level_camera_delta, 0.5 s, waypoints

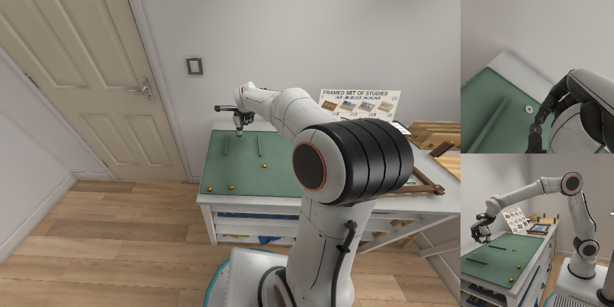R 45 503 663, 0 100 0, 3 0 100, 7, tips 24 45 155, 26 83 157, 9 63 91, -15 59 81, -31 59 74. Base. Camera 609, 0 71 70, 100 0 0

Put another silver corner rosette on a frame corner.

R699500451499500500493t501505498i501495498m500500500r500500500l501500500 B500500500
